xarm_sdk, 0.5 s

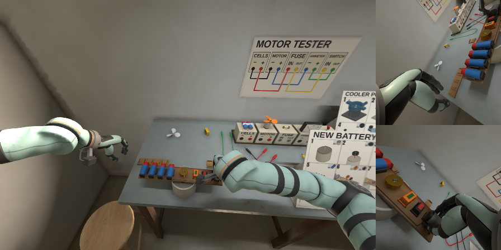R 412 -70 946, 0 1 -100, 100 -2 0, 22, tips 14 22 104, 18 57 105, 3 57 105. L 435 288 991, 0 0 -100, -91 42 0, 22, tips 13 -22 104, 17 -56 106, 4 -56 105. Base. Camera 139 9 1396, 77 7 -64, 8 -100 -1
right.set_servo_cartesian([412.4, -69.9, 946.4, -179.8, -0.6, 88.8])
right.set_gripper_position(231)
right.move_thumb(14.2, 22.4, 104.1)
right.move_index(17.9, 57.0, 105.2)
right.move_middle(3.4, 56.8, 104.9)
left.set_servo_cartesian([435.3, 288.2, 990.6, -179.8, 0.0, -114.6])
left.set_gripper_position(229)
left.move_thumb(12.9, -21.9, 104.4)
left.move_index(17.3, -56.4, 105.8)
left.move_middle(3.9, -56.1, 104.9)
base.move(0.0, 0.0, 0.0)

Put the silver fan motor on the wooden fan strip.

right.set_servo_cartesian([412.7, -69.4, 949.3, -179.8, -0.6, 88.8])
right.set_gripper_position(331)
right.move_thumb(14.1, 15.5, 104.4)
right.move_index(18.0, 64.0, 105.5)
right.move_middle(3.4, 64.0, 104.9)
left.set_servo_cartesian([435.1, 288.2, 990.8, -179.8, 0.1, -114.6])
left.set_gripper_position(230)
left.move_thumb(13.0, -21.8, 104.4)
left.move_index(17.3, -56.3, 105.8)
left.move_middle(4.0, -56.2, 104.9)
